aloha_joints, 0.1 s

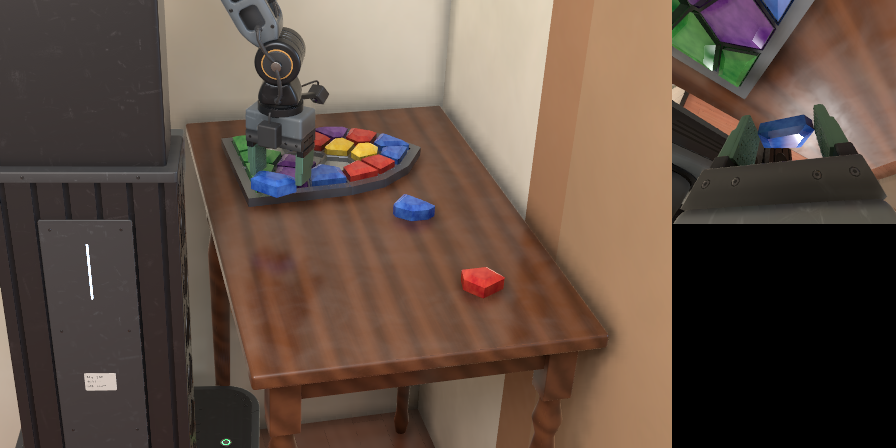R joints 100 7 144 -2 29 -72, 12 -267 868, -1 0 -100, -45 -89 1, 68. Torso joints 460. Base. Camera -1548 -253 1680, 86 -6 -50, -5 -100 3
[1.739, 0.117, 2.509, -0.027, 0.508, -1.249, 0.72, 0.460, 0.000, 0.000, 0.000]

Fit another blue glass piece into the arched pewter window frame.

[1.502, 0.119, 2.507, -0.010, 0.508, -0.782, 0.64, 0.460, 0.000, 0.000, 0.000]
